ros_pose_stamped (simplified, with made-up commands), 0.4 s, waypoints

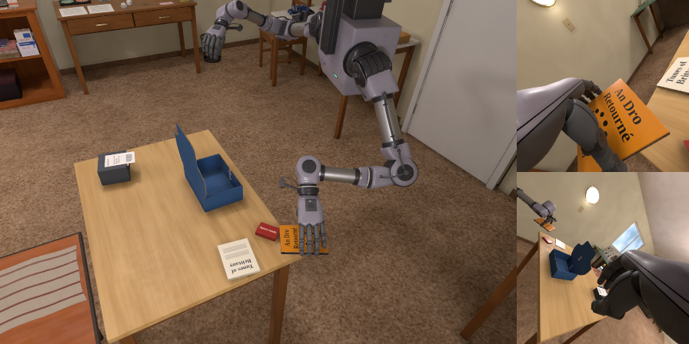R 492 -331 1107, 29 35 -89, 34 83 44, 30, tips 15 24 125, 22 69 126, 5 69 125, -13 70 121, -33 70 109. L 334 544 848, 0 20 -98, -23 -95 -19, 96, tips 15 21 118, 27 -114 118, 5 -114 122, -17 -113 119, -41 -106 101. Base. Camera 637 1200 1702, -17 -75 -64, -98 21 2
right_pose: {position: {x: 0.4918, y: -0.3309, z: 1.1072}, orientation: {x: 0.201, y: 0.951, z: 0.207, w: 0.108}}
right_gripper: {position: 0.0303}
right_thumb: {thumb_x: 0.0148, thumb_y: 0.0239, thumb_z: 0.1248}
right_index: {index_x: 0.0225, index_y: 0.0692, index_z: 0.1256}
right_middle: {middle_x: 0.0050, middle_y: 0.0691, middle_z: 0.1254}
right_ring: {ring_x: -0.0128, ring_y: 0.0700, ring_z: 0.1214}
right_little: {little_x: -0.0329, little_y: 0.0702, little_z: 0.1091}
left_pose: {position: {x: 0.3339, y: 0.5438, z: 0.8478}, orientation: {x: -0.988, y: 0.114, z: 0.010, w: 0.099}}
left_gripper: {position: 0.0960}
left_thumb: {thumb_x: 0.0153, thumb_y: 0.0214, thumb_z: 0.1182}
left_index: {index_x: 0.0269, index_y: -0.1140, index_z: 0.1181}
left_middle: {middle_x: 0.0050, middle_y: -0.1135, middle_z: 0.1220}
left_ring: {ring_x: -0.0168, ring_y: -0.1130, ring_z: 0.1191}
left_little: {little_x: -0.0405, little_y: -0.1055, little_z: 0.1010}
base: {forward: 0.0000, left: 0.0000, turn_left: 0.000}

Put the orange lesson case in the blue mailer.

right_pose: {position: {x: 0.4909, y: -0.3313, z: 1.1064}, orientation: {x: 0.201, y: 0.951, z: 0.208, w: 0.108}}
right_gripper: {position: 0.0302}
right_thumb: {thumb_x: 0.0149, thumb_y: 0.0245, thumb_z: 0.1248}
right_index: {index_x: 0.0229, index_y: 0.0685, index_z: 0.1256}
right_middle: {middle_x: 0.0050, middle_y: 0.0689, middle_z: 0.1254}
right_ring: {ring_x: -0.0132, ring_y: 0.0693, ring_z: 0.1213}
right_little: {little_x: -0.0325, little_y: 0.0697, little_z: 0.1091}
left_pose: {position: {x: 0.3548, y: 0.4984, z: 0.8578}, orientation: {x: -0.957, y: 0.260, z: 0.009, w: 0.128}}
left_thumb: {thumb_x: 0.0136, thumb_y: -0.0009, thumb_z: 0.1243}
left_index: {index_x: 0.0280, index_y: -0.1065, index_z: 0.1210}
left_middle: {middle_x: 0.0050, middle_y: -0.1030, middle_z: 0.1231}
left_ring: {ring_x: -0.0168, ring_y: -0.1016, ring_z: 0.1221}
left_little: {little_x: -0.0401, little_y: -0.1057, little_z: 0.1010}
